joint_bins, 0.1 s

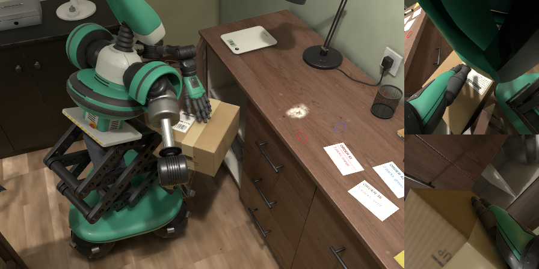R joints -39 52 -24 109 46 95 154, 236 -315 648, 47 -3 88, 88 6 -47, 31, tips 56 103 74, 26 143 97, 4 156 99, -17 145 98, -40 123 85. L joints 92 -11 -71 105 77 -92 15, 269 -201 748, -16 26 -95, 15 96 23, 30, tips 56 -104 74, 27 -144 97, 5 -154 101, -18 -147 95, -40 -123 85. Torso joints 42. Camera -499 -1064 1764, 49 50 -71, 69 -72 -3

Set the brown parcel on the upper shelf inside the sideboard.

139 123 126 123 127 122 130 77 128 128 128 128 128 128 128 128 128 128 128 128 128 128 128 134 135 123 126 135 136 125 39 128 128 128 128 128 128 128 128 128 128 128 128 128 128 128 128
